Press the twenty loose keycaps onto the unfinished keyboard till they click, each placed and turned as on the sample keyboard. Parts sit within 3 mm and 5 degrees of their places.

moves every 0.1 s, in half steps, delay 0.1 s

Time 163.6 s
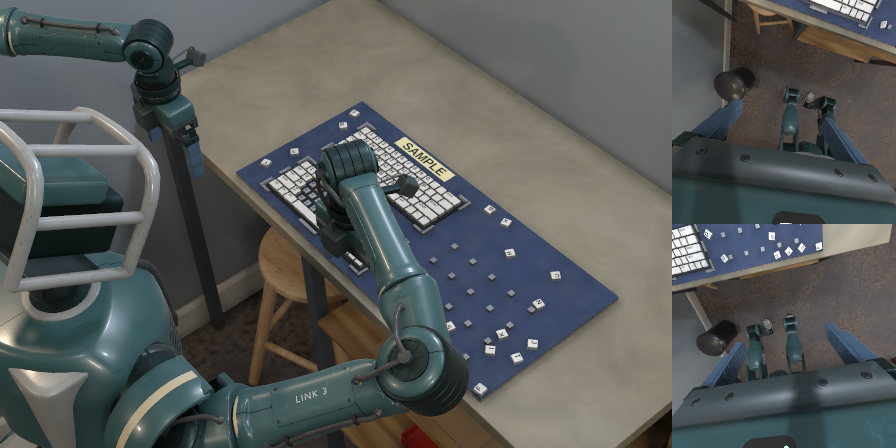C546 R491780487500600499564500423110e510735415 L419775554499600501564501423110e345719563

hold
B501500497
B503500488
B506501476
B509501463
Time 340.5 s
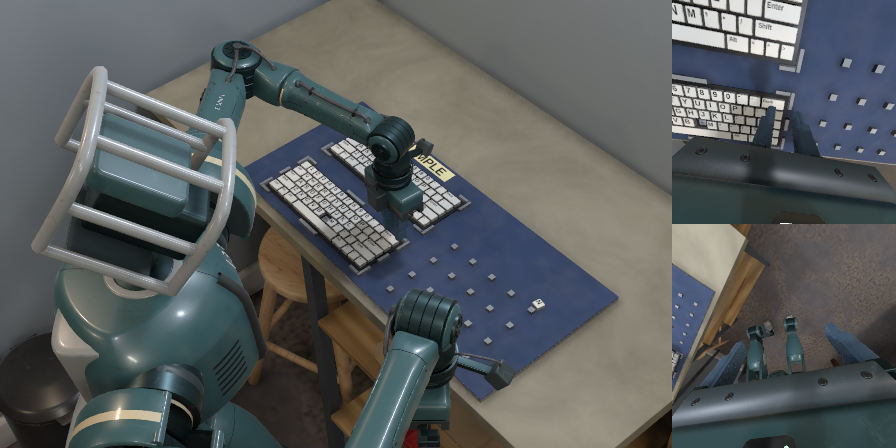C546 R512779424500600499495499400110e477735358 L511836559499600500554501416024e450782595

L610504428500508500500
L610506428500508500500
L609510427501508498500
L609512427501508498500
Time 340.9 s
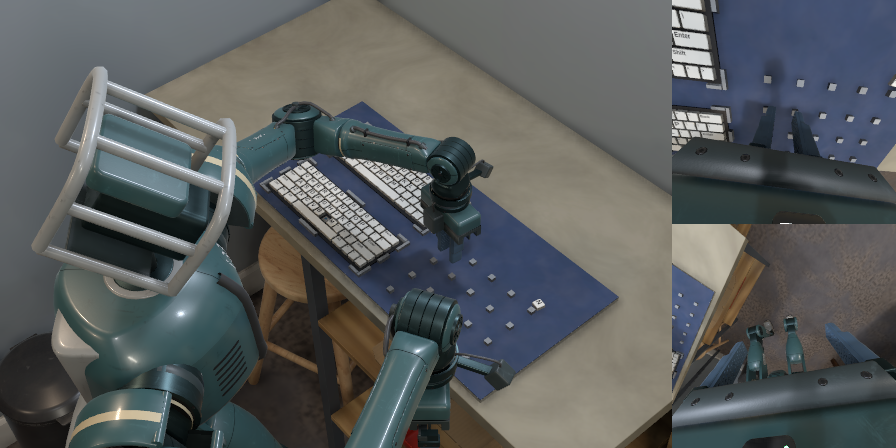C546 R512779424500600499495499400110e477735358 L535836544499600501550501413024e474797579

L609516430501508498500
L608518431501508498500
L592516441501506498500
L569514456500506497500
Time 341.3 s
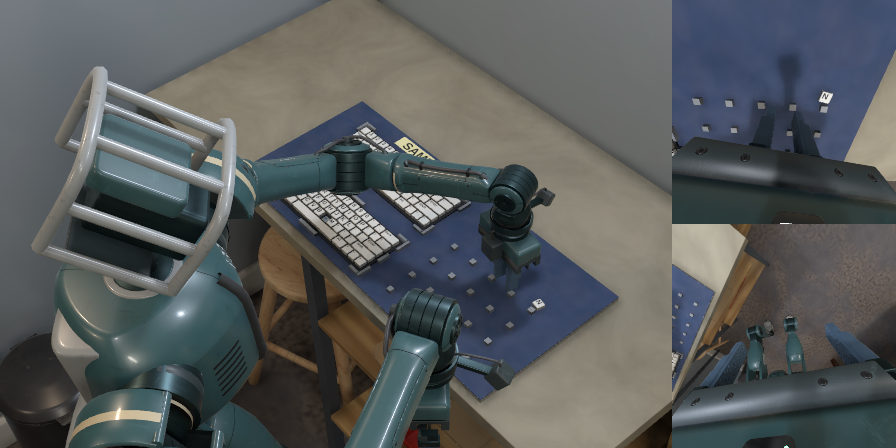C546 R512780424500600499495499400110e477735358 L557839529498600501545502411024e493797559

L543512474
L523508488
L511504499
L504502501501500498500
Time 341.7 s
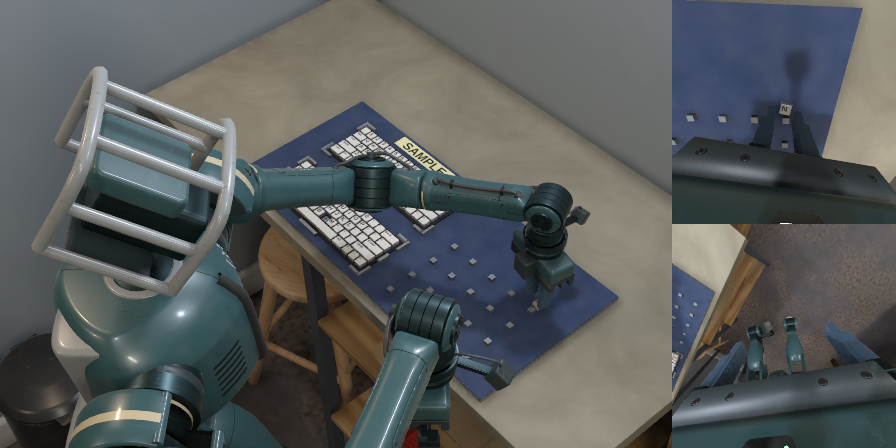C546 R512780424500600499495499400110e477735358 L565841524499600501544501410024e497796552

hold
hold
hold
L500512500
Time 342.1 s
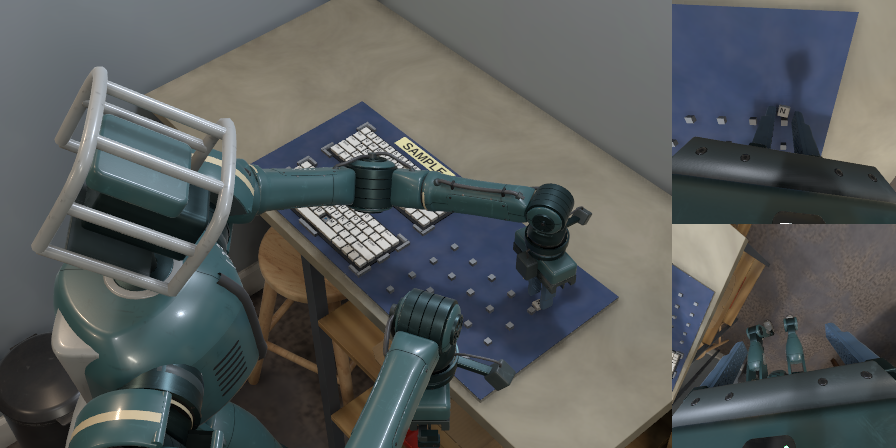C546 R512780424500600500495500400110e477735358 L565841524500600502544502410024e497796552

L500522500
L498520499
L500508500
hold
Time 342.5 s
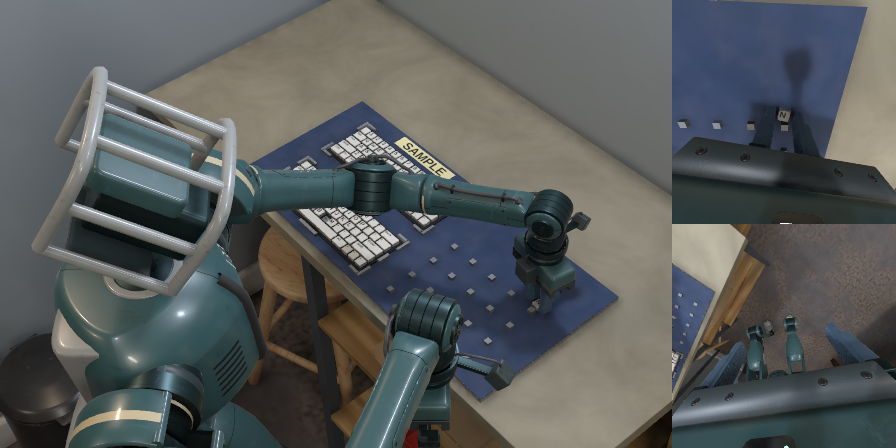C546 R512780424500600500495500400110e477735358 L565844524499600501544502410024e496797552

L500500500500500500489
hold
L500500500
L500500500500500500496
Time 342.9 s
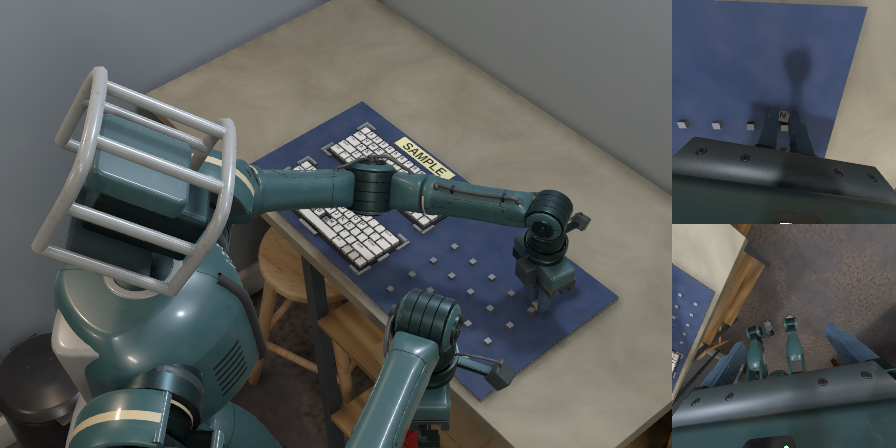C546 R512780424500600500495500400110e477735358 L565844524500600501544502410015e496797552

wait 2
L500484500
L495470503
L475470518500498500500
L445480534500496500500e463504563
L412486557499494502500
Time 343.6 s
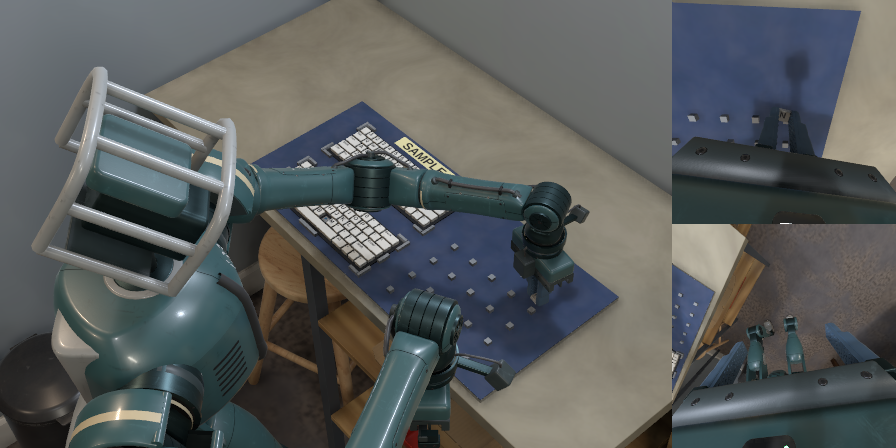C546 R512780424500600500495500400110e477735358 L561839526500600502544502410015e493797559

L391484570499494502500
L380486577499492502500
L377488577500492503500
L377492577500492503500
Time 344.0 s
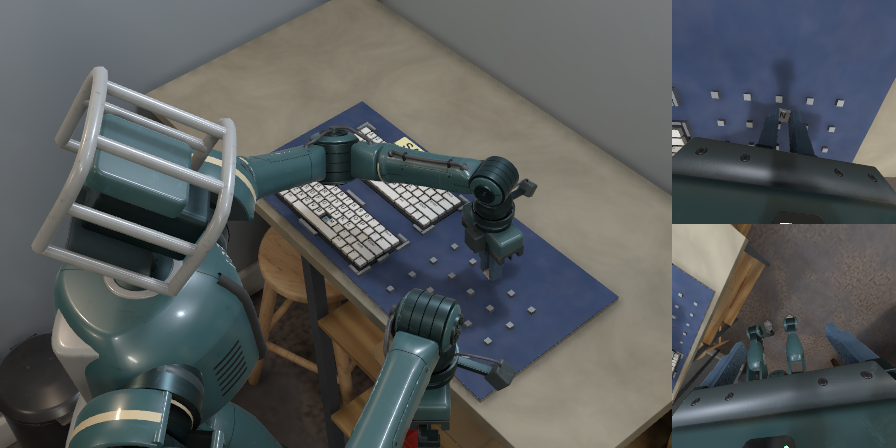C546 R512780424500600500495500400110e477735358 L539836540500600501549501413015e473797580

L377496577500492503500
L379500575499492502500e372402583
L383502574499492502500
L386504569499494502500
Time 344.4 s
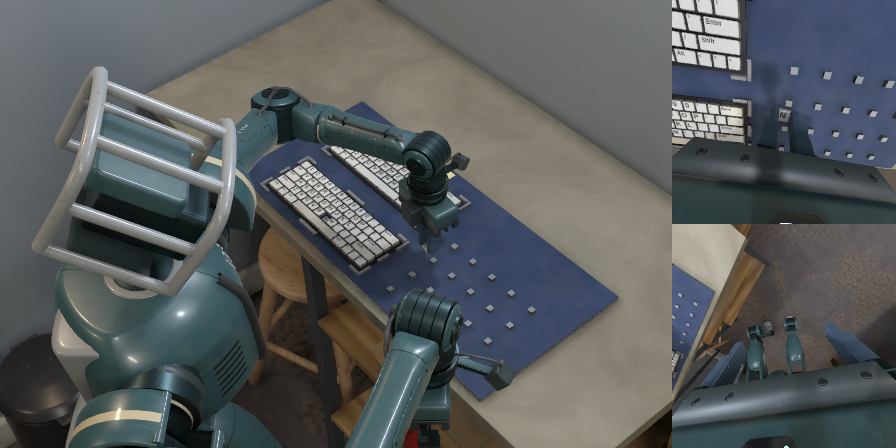C546 R512780424500600500495500400110e477735358 L514836556500600501554501416015e447778597

L392506566499494502500e409320512
L391510567499492502500e417328487
L387514572500492500500
L395514568500494500500
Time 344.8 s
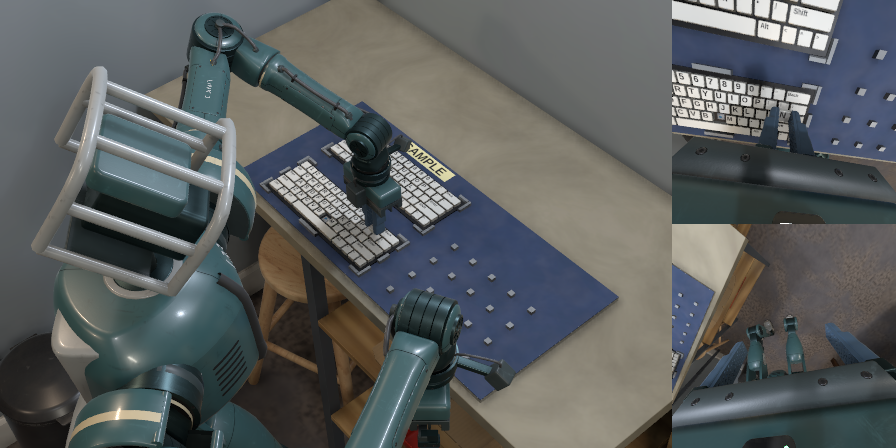C546 R512780424500600500495500400110e477735358 L491837570499600501558501418015e429743596

L415512557500494500500
L444510539
L468508520
L485504508
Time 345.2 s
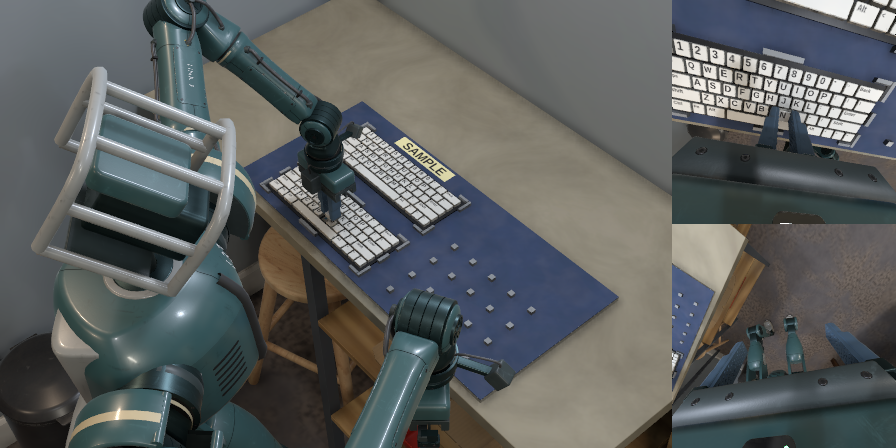C546 R512780424500600500495500400110e477735358 L475840581500600500560501420015e422732591

hold
hold
L502502501
L500508500
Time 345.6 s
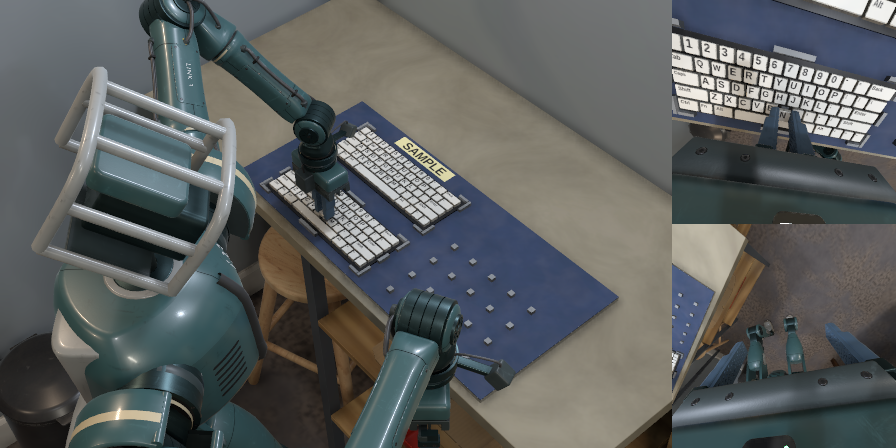C546 R512780424500600500495500400110e477735358 L474840581499600501560501420015e422732591

L499512502
L497510500
L500506500500498500510
L501502498500498500506
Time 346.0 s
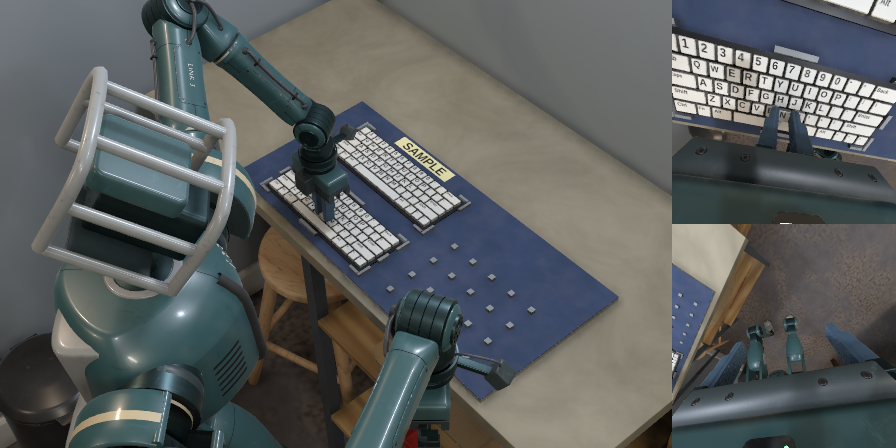C546 R512780424500600500495500400110e477735358 L473842581499600501561501421021e423733591

L500500500500500500500
L500496500
L500494500
hold
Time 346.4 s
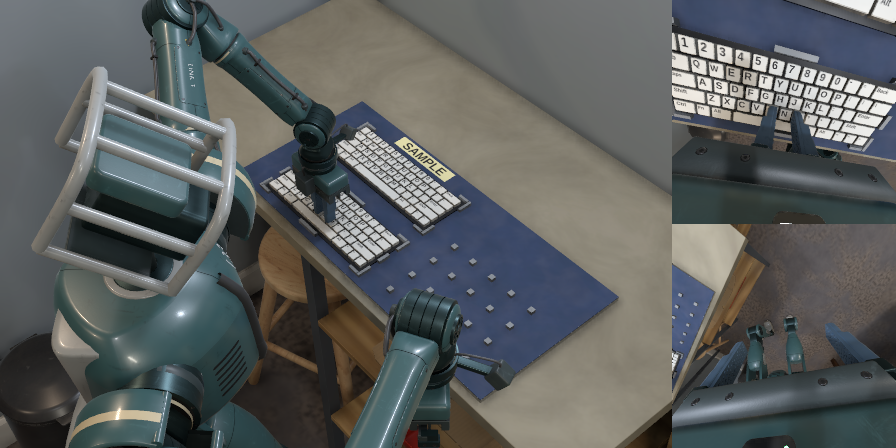C546 R512780424500600500495500400110e477735358 L474842581499600501561501421021e423733591

hold
hold
L500500500500500500479
hold
hold
